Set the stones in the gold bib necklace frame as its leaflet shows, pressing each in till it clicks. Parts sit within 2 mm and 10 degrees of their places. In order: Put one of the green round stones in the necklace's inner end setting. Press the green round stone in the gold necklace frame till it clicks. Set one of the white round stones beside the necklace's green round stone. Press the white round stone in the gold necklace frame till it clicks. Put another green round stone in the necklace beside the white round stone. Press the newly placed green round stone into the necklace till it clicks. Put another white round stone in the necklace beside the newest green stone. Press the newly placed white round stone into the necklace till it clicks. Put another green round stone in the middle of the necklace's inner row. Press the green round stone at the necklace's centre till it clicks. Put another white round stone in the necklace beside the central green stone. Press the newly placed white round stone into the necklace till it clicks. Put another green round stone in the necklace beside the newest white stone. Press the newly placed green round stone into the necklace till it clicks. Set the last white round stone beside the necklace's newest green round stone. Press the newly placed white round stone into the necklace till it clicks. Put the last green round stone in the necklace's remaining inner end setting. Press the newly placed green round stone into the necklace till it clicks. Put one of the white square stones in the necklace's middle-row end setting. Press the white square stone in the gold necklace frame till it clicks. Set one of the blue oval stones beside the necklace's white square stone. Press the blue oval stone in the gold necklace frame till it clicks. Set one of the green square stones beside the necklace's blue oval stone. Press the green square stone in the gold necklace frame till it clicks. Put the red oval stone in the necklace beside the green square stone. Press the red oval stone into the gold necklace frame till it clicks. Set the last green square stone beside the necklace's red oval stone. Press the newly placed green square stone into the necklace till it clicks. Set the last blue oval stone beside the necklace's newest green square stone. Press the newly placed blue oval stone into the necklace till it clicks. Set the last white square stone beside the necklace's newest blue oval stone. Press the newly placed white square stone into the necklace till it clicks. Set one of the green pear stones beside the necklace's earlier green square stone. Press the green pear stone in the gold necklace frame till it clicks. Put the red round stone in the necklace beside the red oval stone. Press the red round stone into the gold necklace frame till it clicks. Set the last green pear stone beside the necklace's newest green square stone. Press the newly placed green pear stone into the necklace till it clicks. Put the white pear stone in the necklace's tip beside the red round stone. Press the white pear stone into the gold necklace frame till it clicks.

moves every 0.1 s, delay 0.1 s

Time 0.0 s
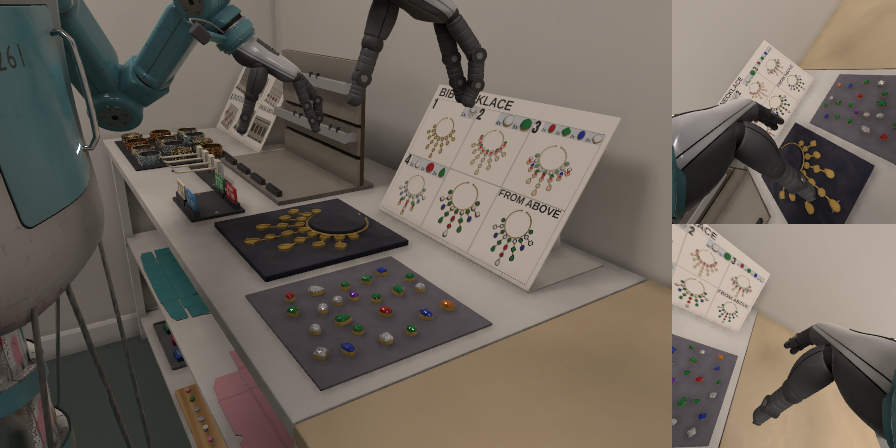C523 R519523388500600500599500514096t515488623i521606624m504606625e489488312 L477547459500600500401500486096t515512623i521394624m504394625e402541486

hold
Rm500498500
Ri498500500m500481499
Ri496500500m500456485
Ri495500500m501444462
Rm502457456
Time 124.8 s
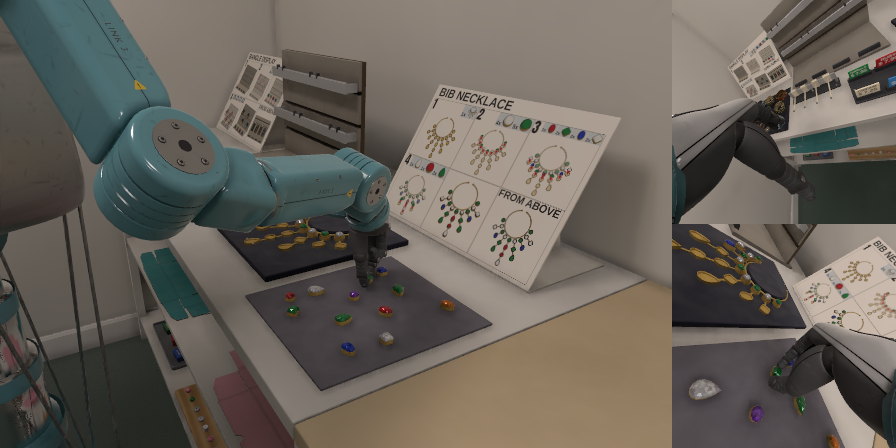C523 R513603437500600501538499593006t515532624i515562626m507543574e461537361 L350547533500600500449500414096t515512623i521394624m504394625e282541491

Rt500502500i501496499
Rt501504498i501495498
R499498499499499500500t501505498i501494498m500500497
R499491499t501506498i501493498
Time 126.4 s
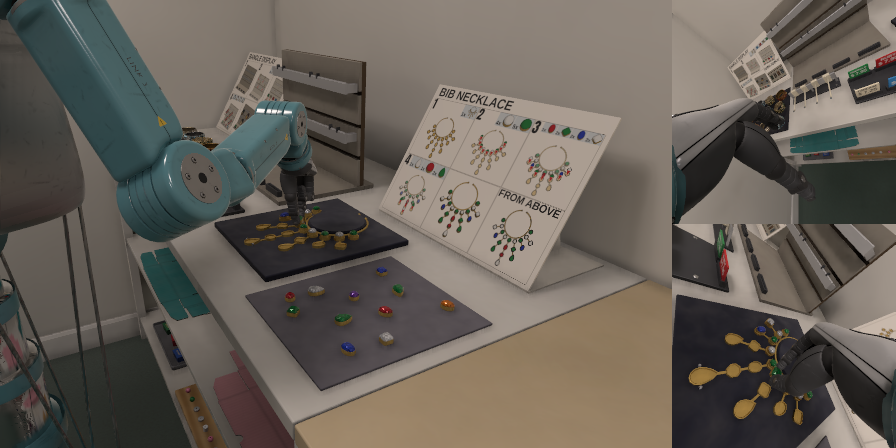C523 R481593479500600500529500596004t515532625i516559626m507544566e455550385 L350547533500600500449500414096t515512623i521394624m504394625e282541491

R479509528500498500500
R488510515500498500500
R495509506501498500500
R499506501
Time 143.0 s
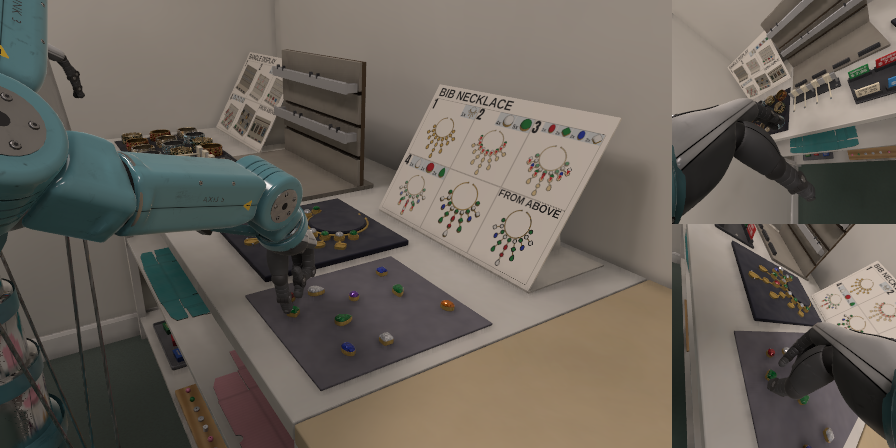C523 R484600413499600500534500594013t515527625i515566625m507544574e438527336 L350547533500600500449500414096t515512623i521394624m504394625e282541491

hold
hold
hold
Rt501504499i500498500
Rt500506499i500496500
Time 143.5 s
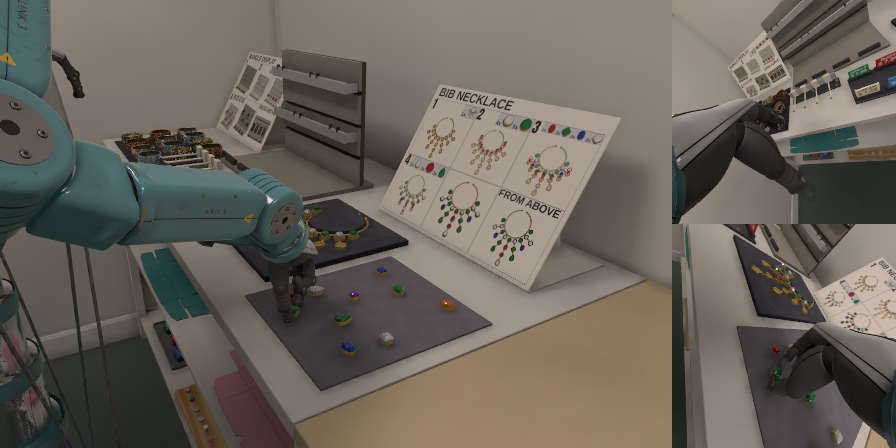C523 R484603413499600500534500594013t515527625i515566625m507544574e438528337 L350547533500600500449500414096t515512623i521394624m504394625e282541491

hold
R500501500t500504500i500496500
Rt500503500i500495500
Rt500503500
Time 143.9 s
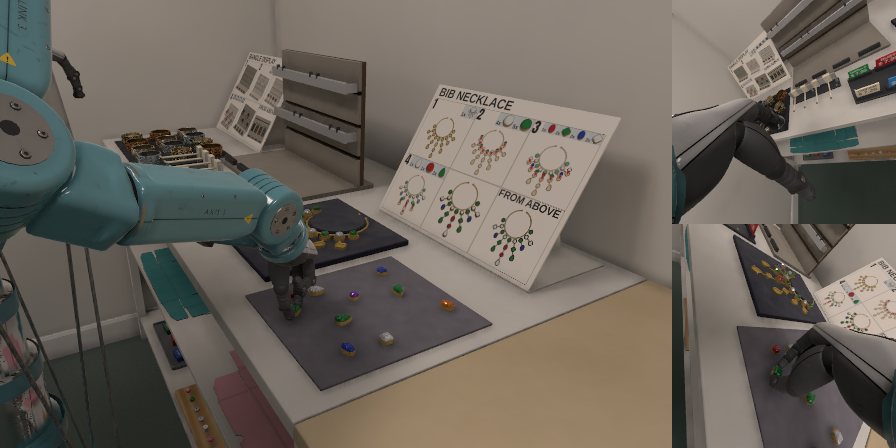C523 R484603413500600500534500594006t515533624i515563625m507544574e438528337 L350547533500600500449500414096t515512623i521394624m504394625e282541491

Rt501504500i501494500
Rt501501500i501496499
Rt501504499i501494498m500500497
hold
Rt500507498i501493498m500500497
R500500499m500500497
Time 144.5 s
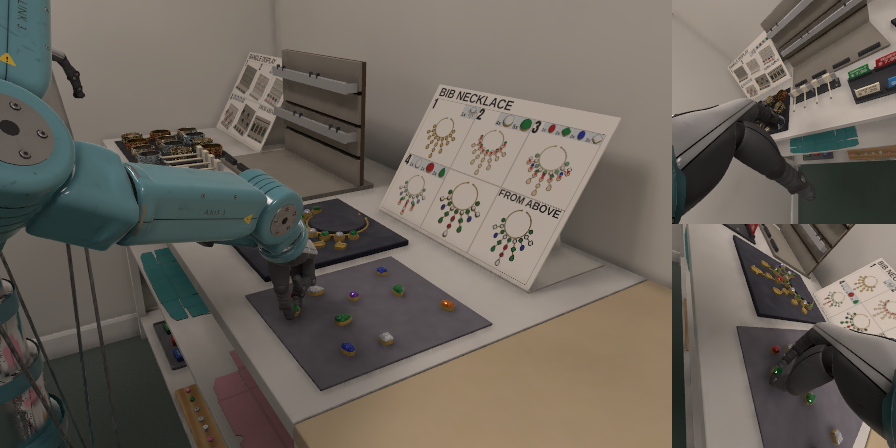C523 R484603413500600501534500594004t515533624i516561625m507544572e438528337 L350547533500600500449500414096t515512623i521394624m504394625e282541491

R500495500499499500500m500500497
R500488503m500500497
R500481516500499500500
R499479531
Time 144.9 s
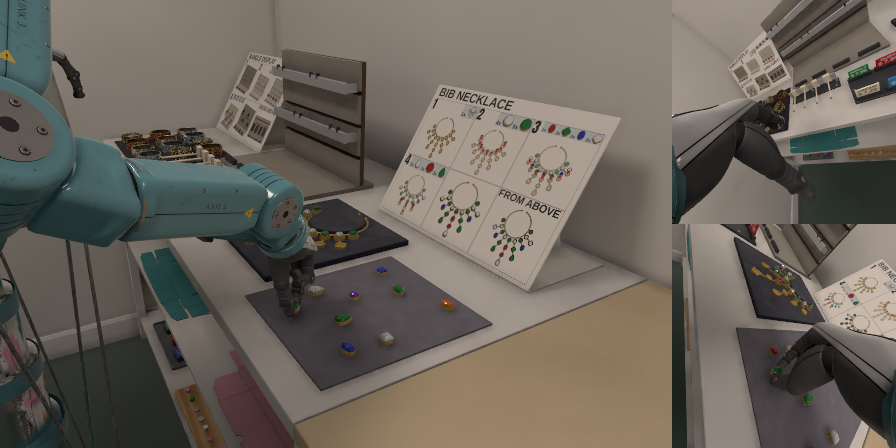C523 R484601413500600500533500594003t515534624i516560626m507544569e439527336 L350547533500600500449500414096t515512623i521394624m504394625e282541491

R499483542500498500500m500500498
R499489546
R499493547500499500500
R498495548501499500500e513525536
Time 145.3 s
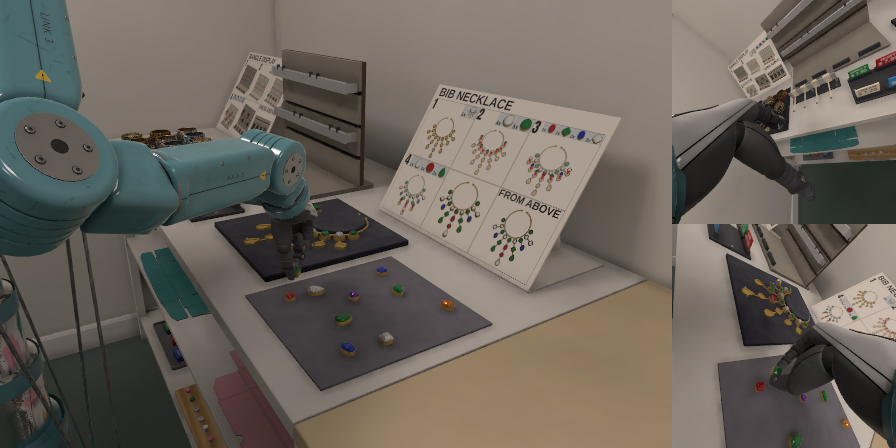C523 R484594429500600500531501595003t515534624i516560626m507544567e444534344 L350547533500600500449500414096t515512623i521394624m504394625e282541491

R498497548501498500500e512524539
R498499548
R499501548500499500500
R499503548500499500500
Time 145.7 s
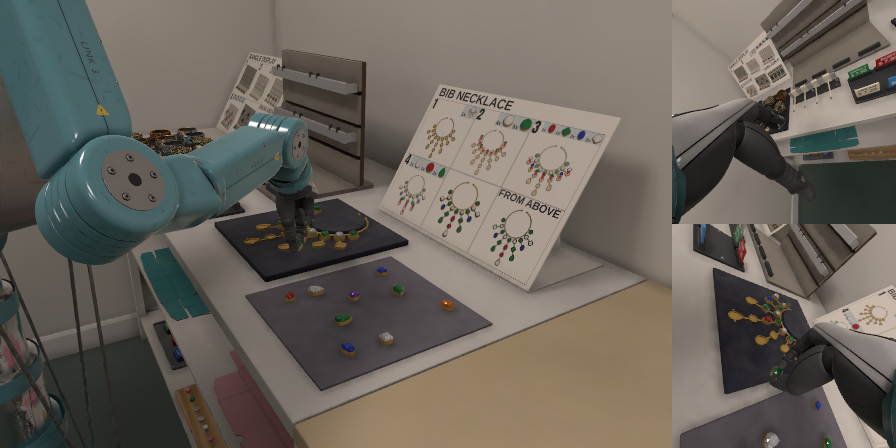C523 R484593449500600500529500596003t515534624i516560625m507544566e450543360 L350547533500600500449500414096t515512623i521394624m504394625e282541491

R499505545500498499500
R498508540
R499510527501499500500
R499510513501499500500
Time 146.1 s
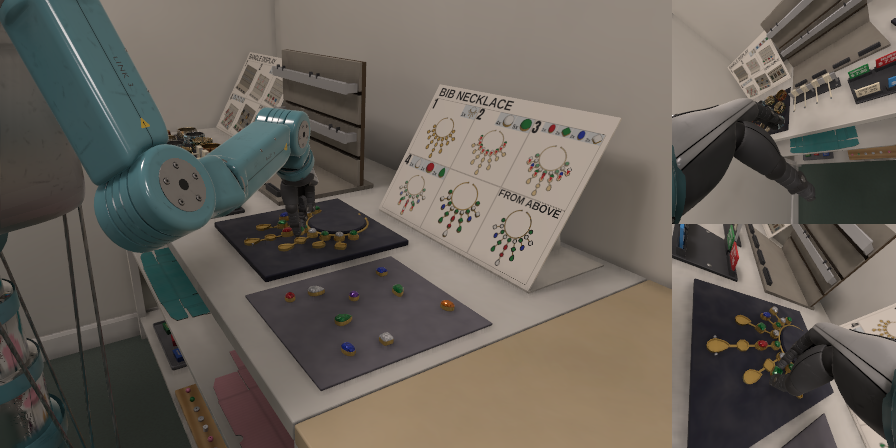C523 R483595468500600499527501596003t515534624i516560625m507544566e453549378 L350547533500600500449500414096t515512623i521394624m504394625e282541491

R500507503
R500503501
R500501500
hold
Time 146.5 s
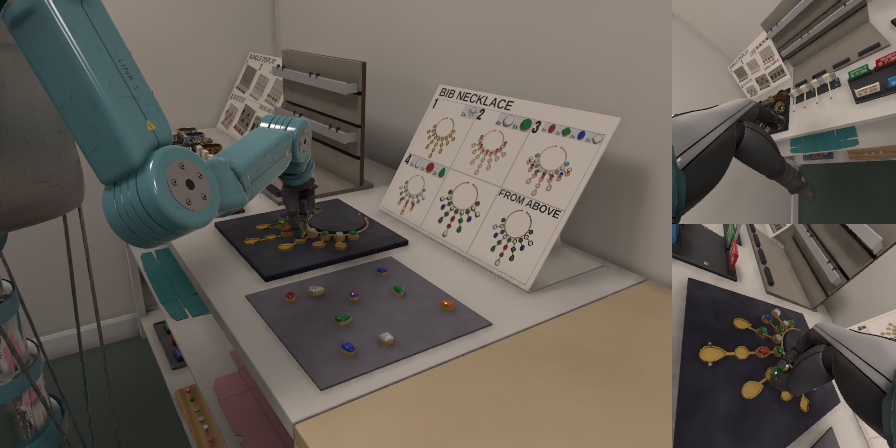C523 R483598472500600500527500596003t515534624i516560625m507544566e453550381 L350547533500600500449500414096t515512623i521394624m504394625e282541491

hold
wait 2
R500502500
R500504500500501500500
R500505500
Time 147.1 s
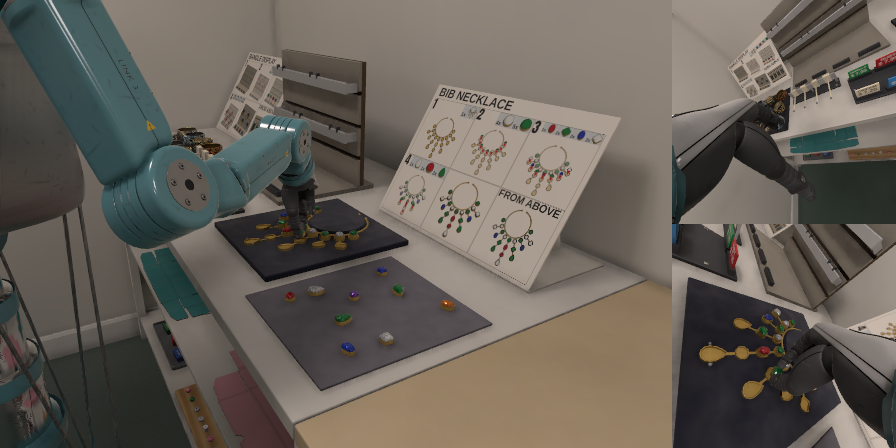C523 R483598472500600500527500596003t515534624i516560625m507544566e453550381 L350547533500600500449500414096t515512623i521394624m504394625e282541491

R500505500
hold
hold
hold
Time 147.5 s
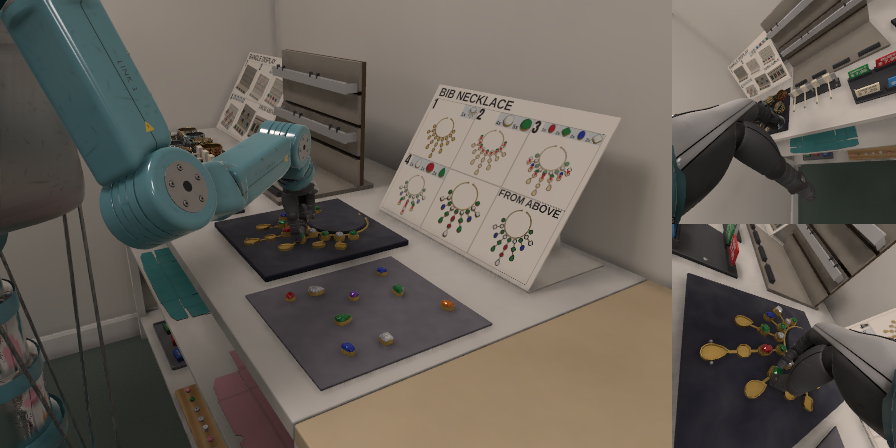C523 R483600472500600500527500596003t515534624i516560625m507544566e452551381 L350547533500600500449500414096t515512623i521394624m504394625e282541491

Rt501503499i500497499
R500501500t500499500i500499500
Ri500501500
Rt500499500i500502500
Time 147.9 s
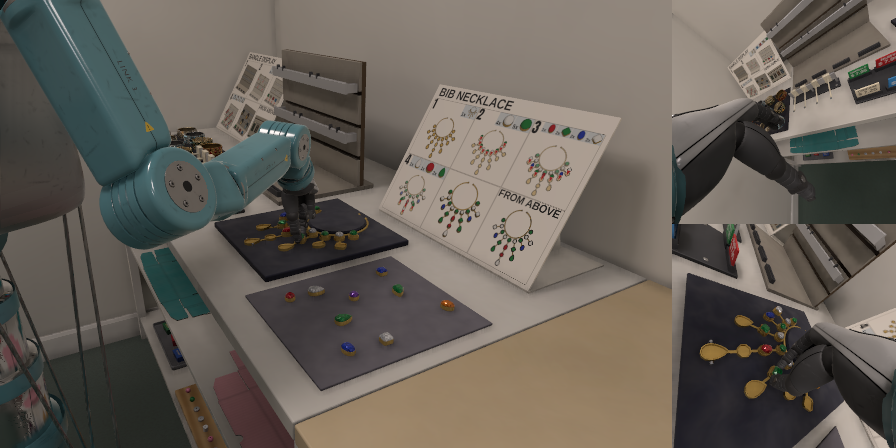C523 R483600472500600500527500596004t515533624i515561626m507544566e452551381 L350547533500600500449500414096t515512623i521394624m504394625e282541491

R500500500t500498500i500503500
R500499500t500497500i500503500
R500495500t500495500i500504500m500500502
R500492500m500498504
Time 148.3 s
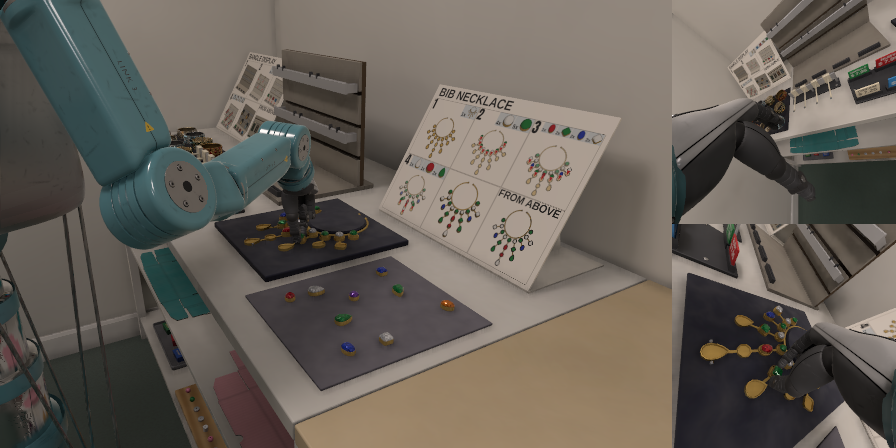C523 R483600472500600500527500596008t515531624i516564626m507544566e452551381 L350547533500600500449500414096t515512623i521394624m504394625e282541491

R501490504m500498504
R502490508m500499504
R503493512
R504498513m499500502
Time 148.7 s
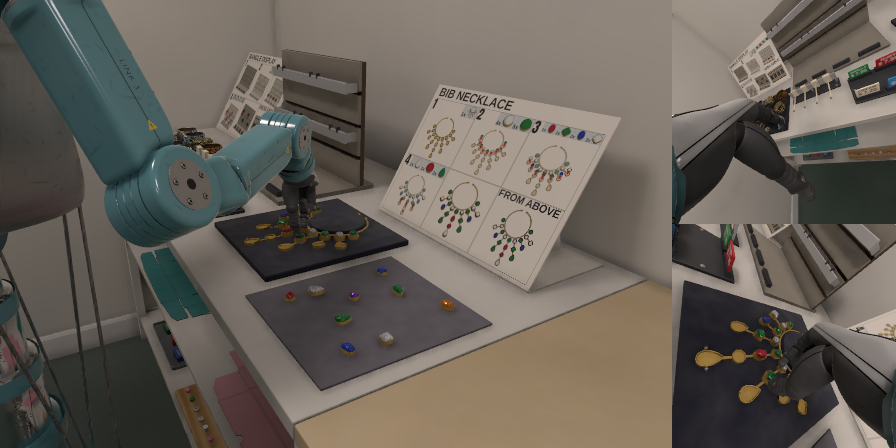C523 R484596473500600500527500596012t515527624i516566626m507542570e453550383 L350547533500600500449500414096t515512623i521394624m504394625e282541491

R503503509m499501502
R501505503
R500507500
R499506500m500501502
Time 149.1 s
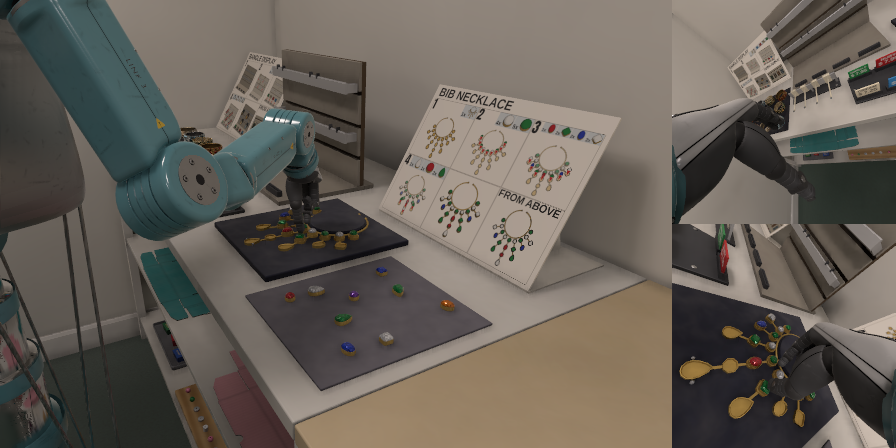C523 R485597477500600500527500596013t515527624i516567626m506543573e454550386 L350547533500600500449500414096t515512623i521394624m504394625e282541491

R499505500
hold
Rt501500500
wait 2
R500498499500501500500
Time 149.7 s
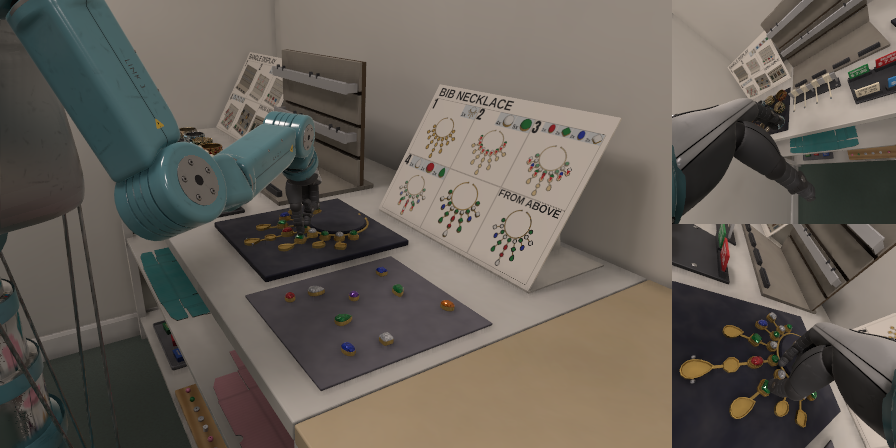C523 R485598477500600500527500596013t514527624i516567626m506544575e454550387 L350547533500600500449500414096t515512623i521394624m504394625e282541491

R501491497500503500500
R504485484501507500500
R507485468500511500500
R510489457500512500500e488498465
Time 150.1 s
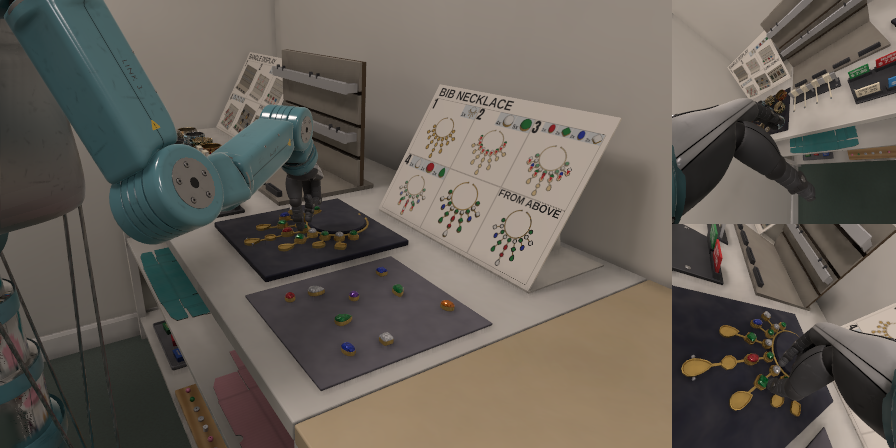C523 R486593473500600500534500594013t515527624i516567626m506544575e453550384 L350547533500600500449500414096t515512623i521394624m504394625e282541491

R512494452500513500500
R511497450500513500500
R511498450500513500500
R512499450499513500500
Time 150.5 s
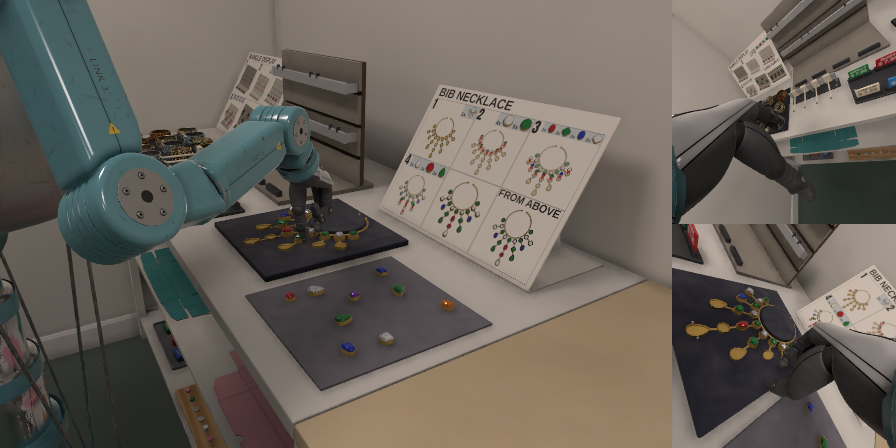C523 R490591452500600501551499586013t515527624i516567626m506544575e447549368 L350547533500600500449500414096t515512623i521394624m504394625e282541491

R512500450499513500500
R512501450500513500500
R511502450500513500500
R511503450499513500500
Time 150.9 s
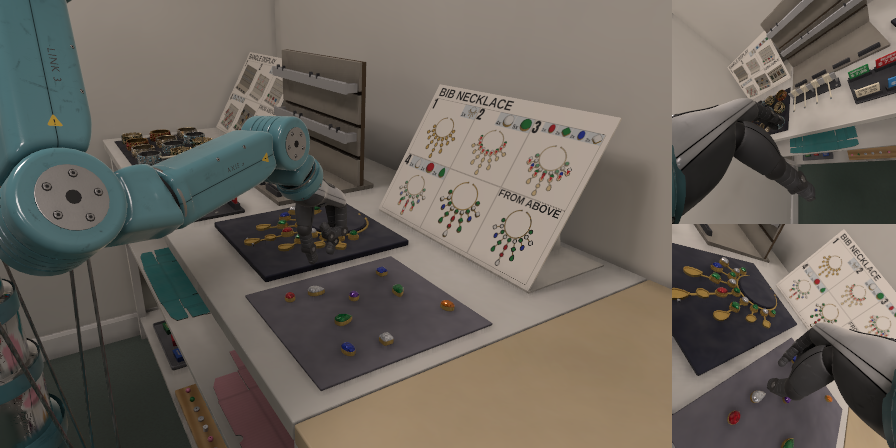C523 R495591431500600501567499574013t515527624i516567626m506544575e439544354 L350547533500600500449500414096t515512623i521394624m504394625e282541491

R512504450499513500500
R512504450499513500500
R511505451500513500500
R511507451500513500500
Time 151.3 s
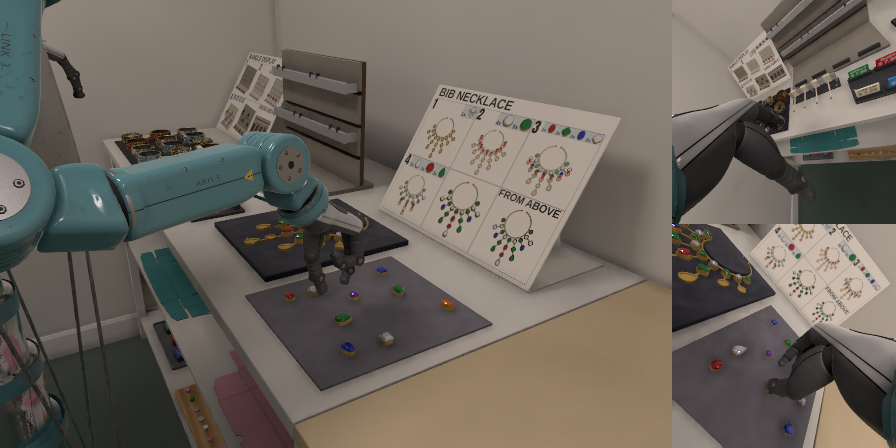C523 R500592409500600500580500560013t515527624i516567626m506544575e430539345 L350547533500600500449500414096t515512623i521394624m504394625e282541491

R511509454499513500500
R509509464499513499500
R505507476500511499500
R502504488500507500500
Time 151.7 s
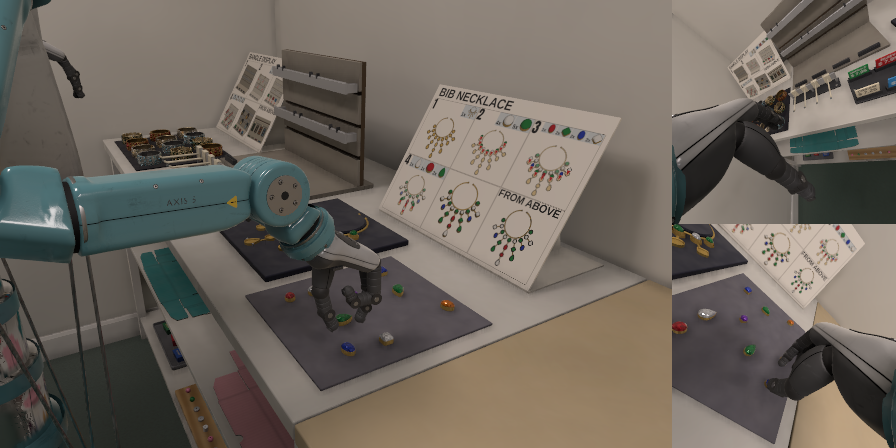C523 R503596392500600501590500544013t515527624i516567626m506544575e423536341 L350547533500600500449500414096t515512623i521394624m504394625e282541491

R501502495
R501501499
hold
hold
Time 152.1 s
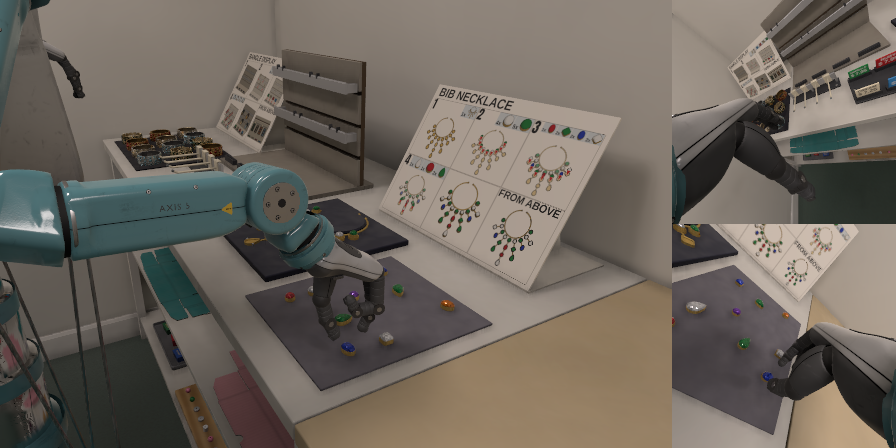C523 R504596390500600500591500540013t515527624i516567626m506544575e421537342 L350547533500600500449500414096t515512623i521394624m504394625e282541491

R500509501500501500500
R501518501500502500500
R501518501
R500511501500501500500
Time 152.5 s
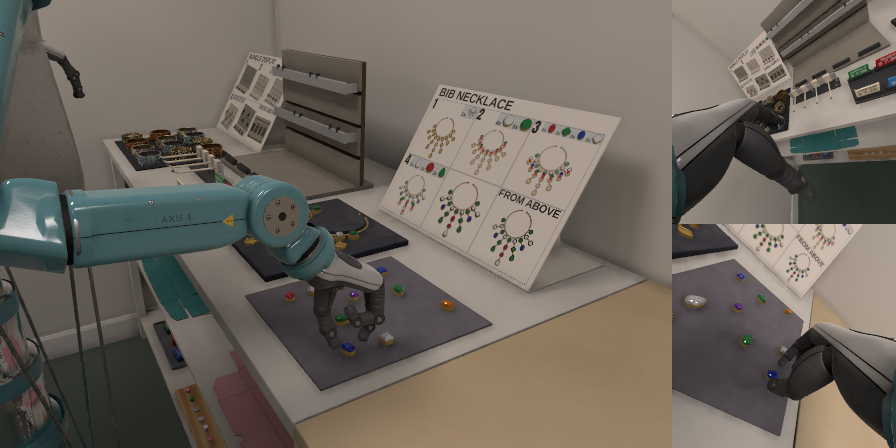C523 R504601390500600500592500539013t515527624i516567626m506544575e421538343 L350547533500600500449500414096t515512623i521394624m504394625e282541491

R499505500
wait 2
Ri499500500
hold
R501501499
hold
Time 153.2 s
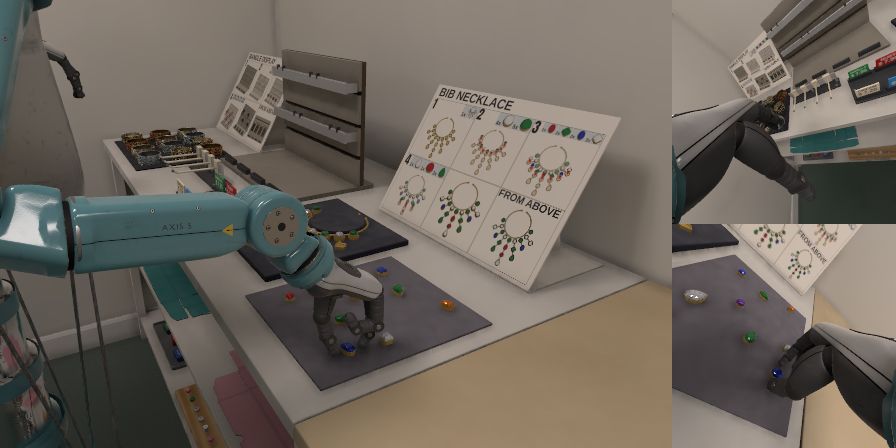C523 R504603390500600501592500538014t515527624i515567626m506544575e421539345 L350547533500600500449500414096t515512623i521394624m504394625e282541491

Ri500500499
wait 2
Rt500502500i500499500
Rt500505500i500498501
R500500500
Rt500505500i500496500
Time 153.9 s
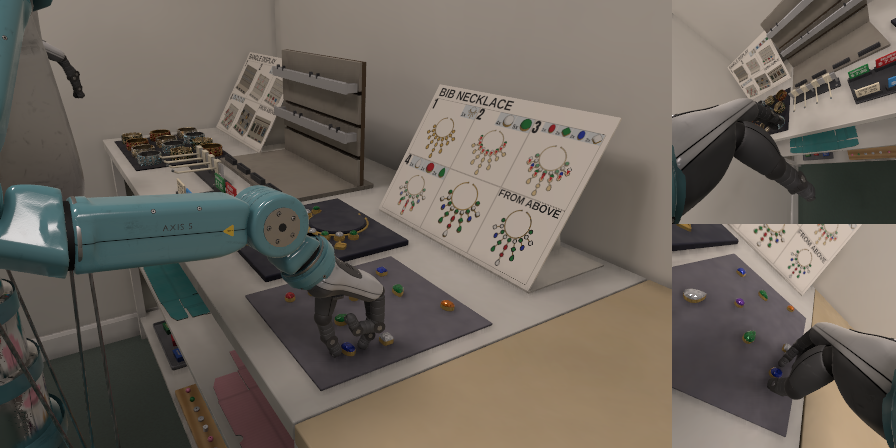C523 R504603390500600500592500538011t516529624i515566625m506544575e421539344 L350547533500600500449500414096t515512623i521394624m504394625e282541491

Rt499504500i500495500
Rt499504500i500494500
Rt500504500i501495500
Rt500501500i500498500
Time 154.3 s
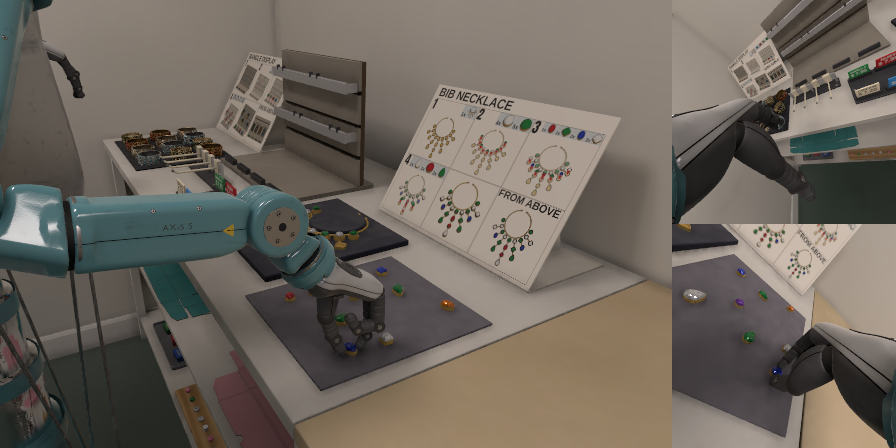C523 R504603390500600501592500538004t515533625i515562626m506544575e421539344 L350547533500600500449500414096t515512623i521394624m504394625e282541491

Rt501504499i501494498m500500498
Rt501505498m500500497
Rt501507498i501492498
R500500500t500507498i501494498m500500497
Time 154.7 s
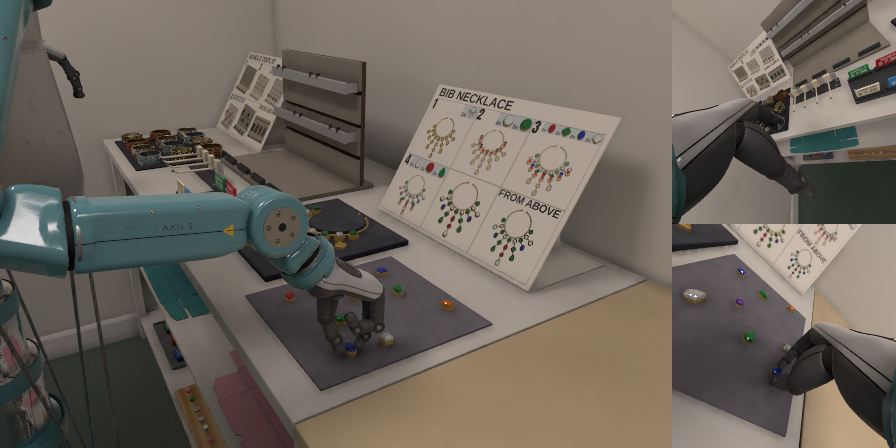C523 R504603390500600500592500538003t515534624i516560626m506544573e421539344 L350547533500600500449500414096t515512623i521394624m504394625e282541491

R500494501500499500500m500500497
R499487503500497500500m500500497
R497482515500491500500
R495483528500484500500m500500497
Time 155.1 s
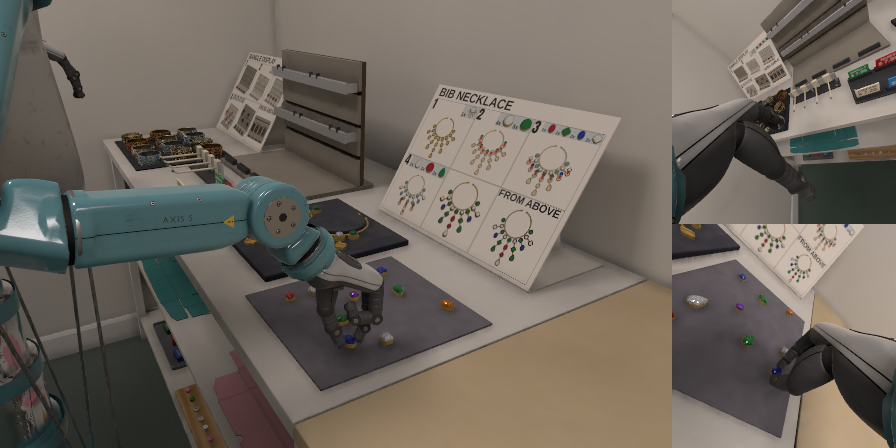C523 R504600391500600500591500541003t515534624i516560625m506544569e422538343 L350547533500600500449500414096t515512623i521394624m504394625e282541491

R494486536500481500500
R494490539500481500500
R494493540500481500500
R494495540500481500500
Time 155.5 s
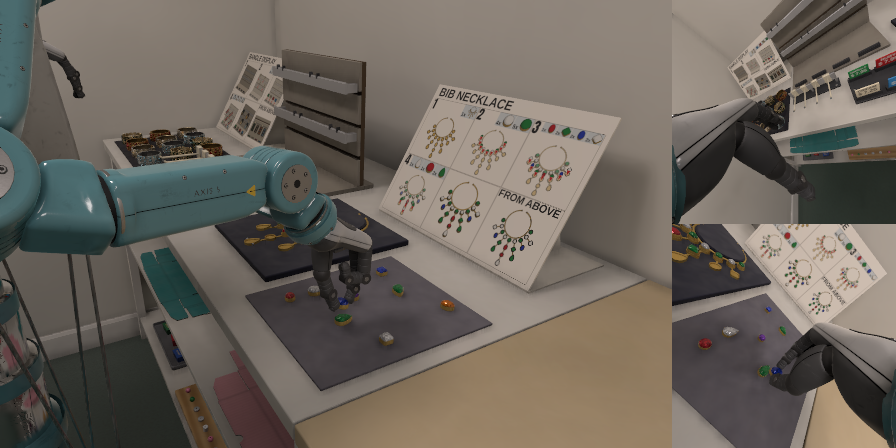C523 R502594406500600500577500564003t515534624i516560625m506544567e430535341 L350547533500600500449500414096t515512623i521394624m504394625e282541491

R493496540500481500500
R493497540501481500500
R493498540501481501500
R493498541500481501500e531501518
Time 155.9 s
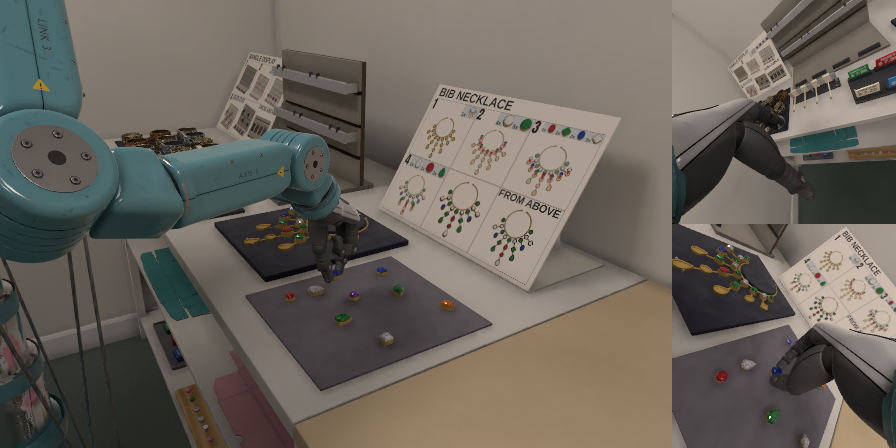C523 R499593423500600500556500583003t515534624i516560625m506544567e443535344 L350547533500600500449500414096t515512623i521394624m504394625e282541491

R494499541500480500500
R494500540501480500500
R493500539501481500500
R493500540500481500500
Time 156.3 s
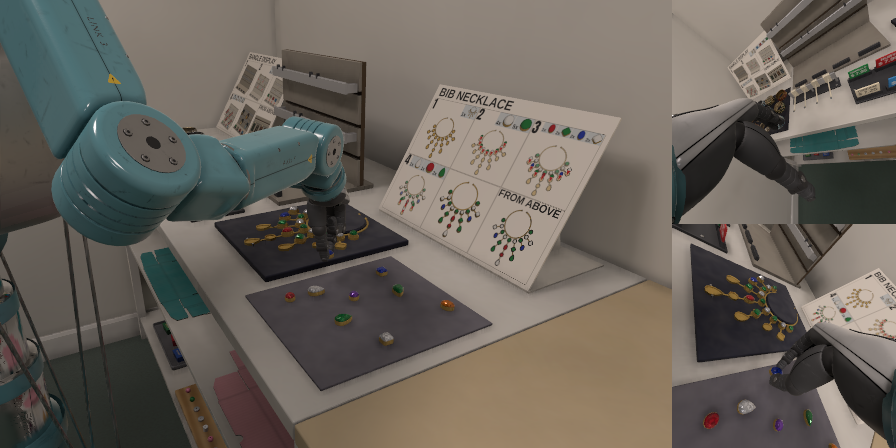C523 R496593441500600500530500596003t515534624i516560625m506544567e456535353 L350547533500600500449500414096t515512623i521394624m504394625e282541491

R493501540500481500500
R494503540501481500500
R493505540501481501500
R493508537500482501500
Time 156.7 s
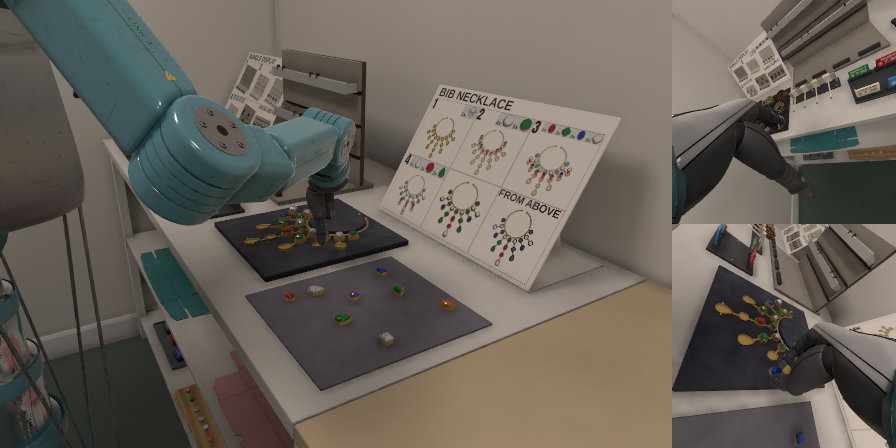C523 R494594458500600500502500600003t515534624i516560625m506544567e467536367 L350547533500600500449500414096t515512623i521394624m504394625e282541491

R496509526500486500500
R498509513501491500500
R499506504501496500500
R499503501
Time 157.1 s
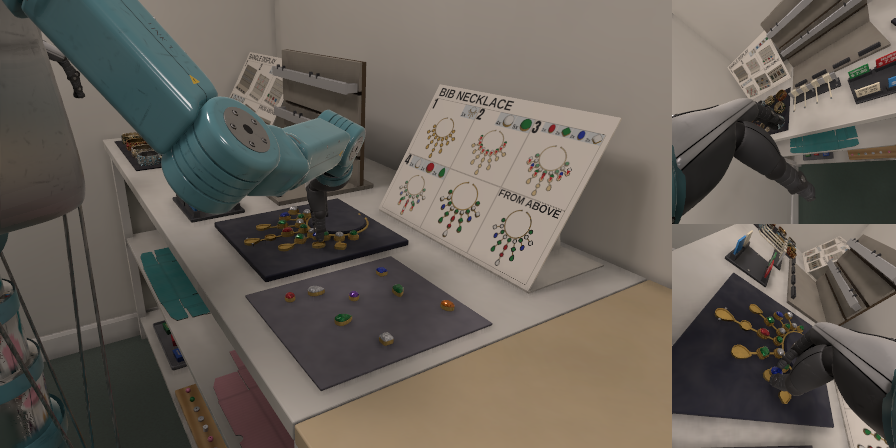C523 R492597467500600500484500599003t515534624i516560625m506544567e470538379 L350547533500600500449500414096t515512623i521394624m504394625e282541491

R500502500500500500500
R500501500
hold
hold
hold
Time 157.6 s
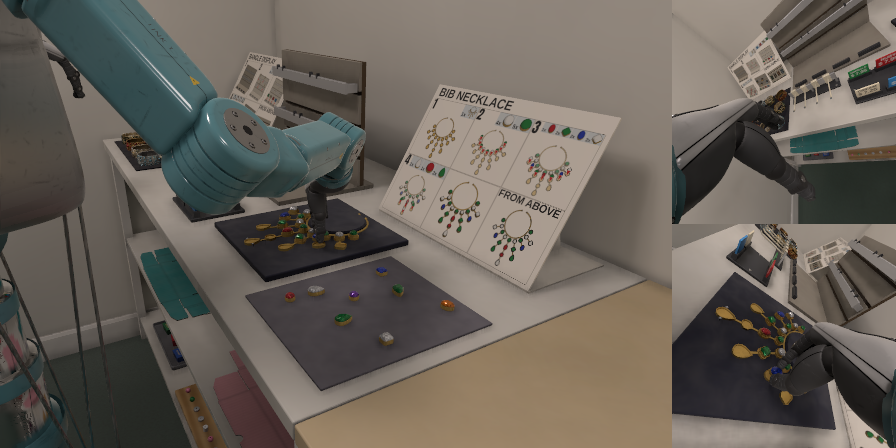C523 R492598467500600500483500599003t515534624i516560625m506544567e470538380 L350547533500600500449500414096t515512623i521394624m504394625e282541491

R501502499500499500500
R501504499
R501505499
R500505500
hold
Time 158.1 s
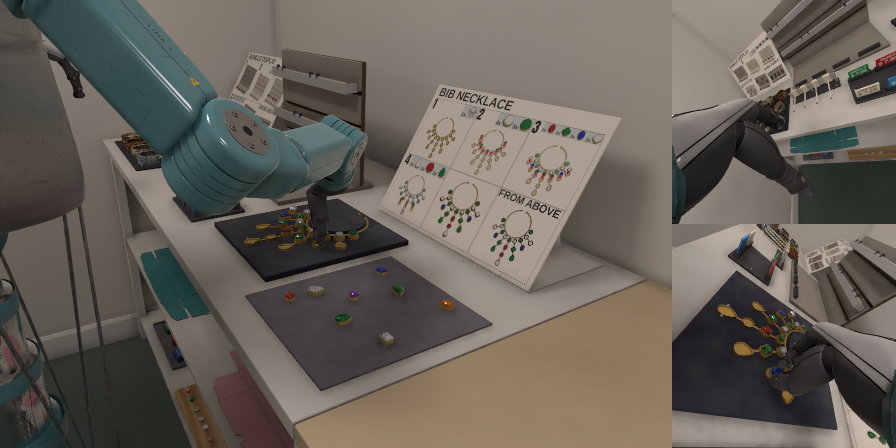C523 R492599467500600500482500598003t515534624i516560625m506544567e470539380 L350547533500600500449500414096t515512623i521394624m504394625e282541491

hold
Rt502506499m500500499
hold
Rt501505499i500496499
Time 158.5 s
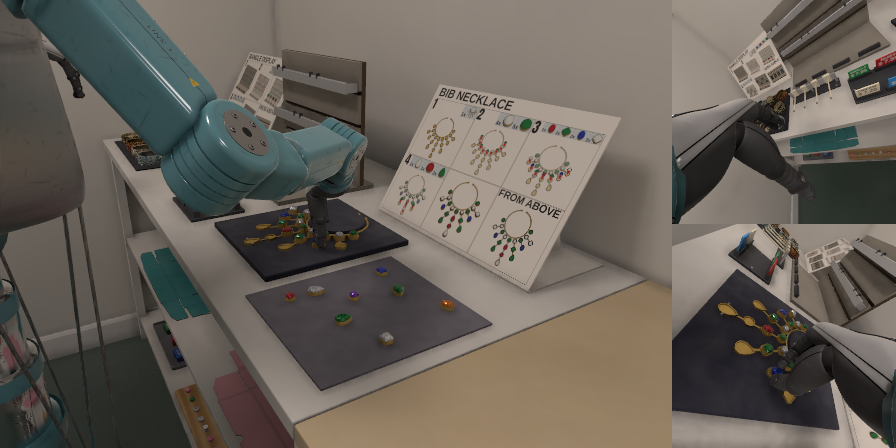C523 R492600467500600500482500598003t515534624i516560625m506544567e470539380 L350547533500600500449500414096t515512623i521394624m504394625e282541491

Rt500502500i500499500m500500501
R500501500t499500500i500501500m500500501
Rt499499500i500501500
Rt499498499i500502499
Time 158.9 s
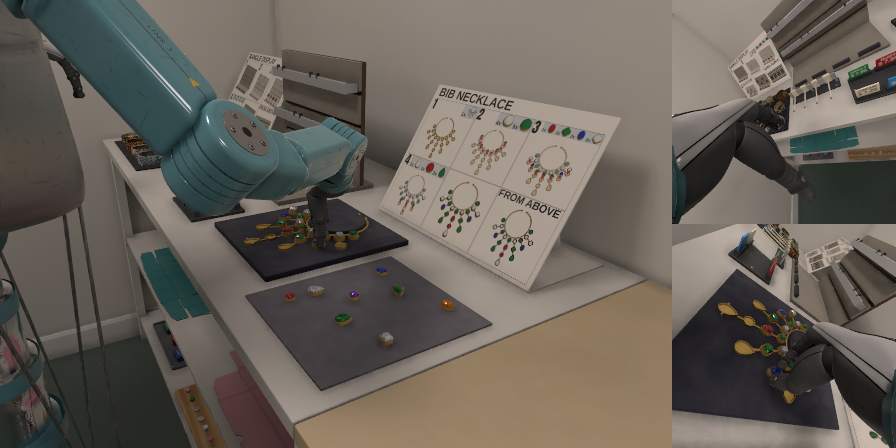C523 R492600467500600500482500598004t516533625i515561626m506544567e470539381 L350547533500600500449500414096t515512623i521394624m504394625e282541491

R500499500t500497500i500502500
R500498500t500494500i500505500m500500501
R500495500t500495500m500499503
R500493500m500499505
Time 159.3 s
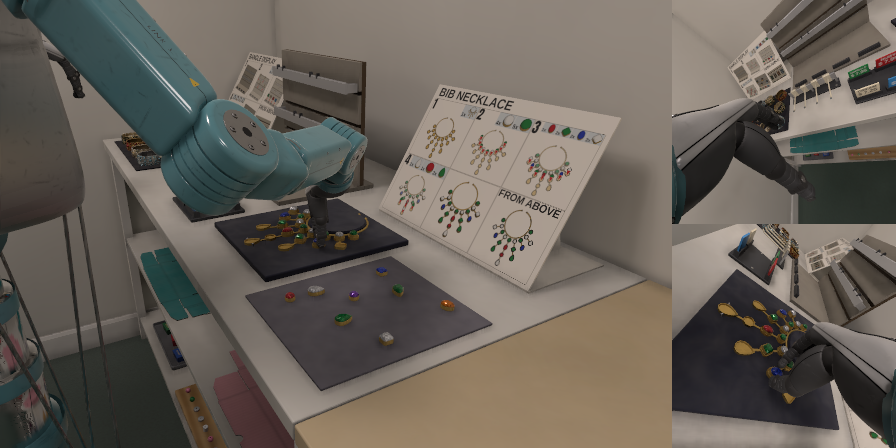C523 R492600467500600500482500598009t515530625i516564625m506544567e470539380 L350547533500600500449500414096t515512623i521394624m504394625e282541491

R499491504m500500505
R498491508m500500503
R497494513m500500502
R498498514
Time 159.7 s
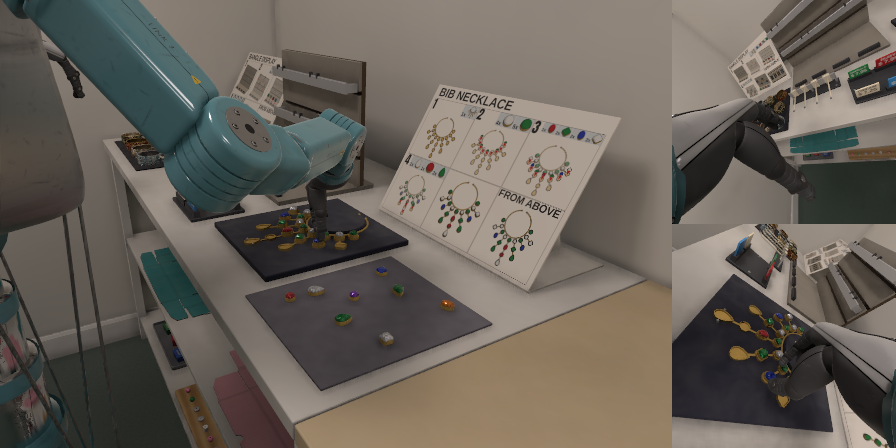C523 R492596469500600500483500598013t515527624i516567625m506544573e471538381 L350547533500600500449500414096t515512623i521394624m504394625e282541491

R499502509m500500501
R499505503
R499507500
R500506500
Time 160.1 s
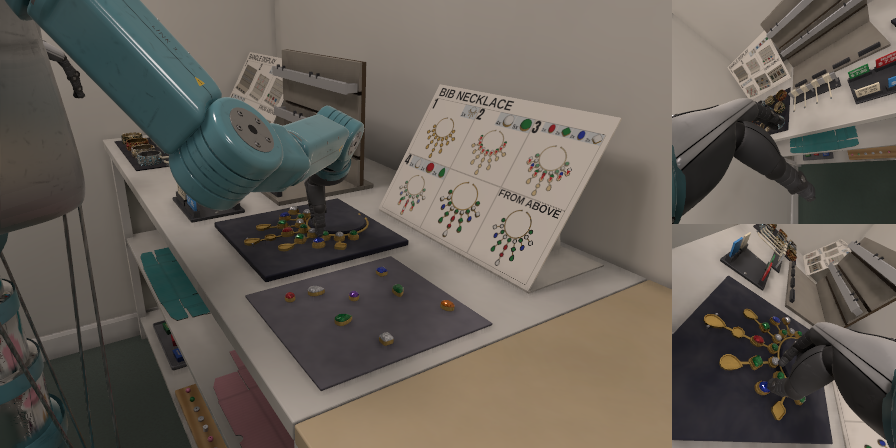C523 R491597473500600500482500598013t515527624i516567625m506543574e470539385 L350547533500600500449500414096t515512623i521394624m504394625e282541491

R500505500
hold
hold
R500498499
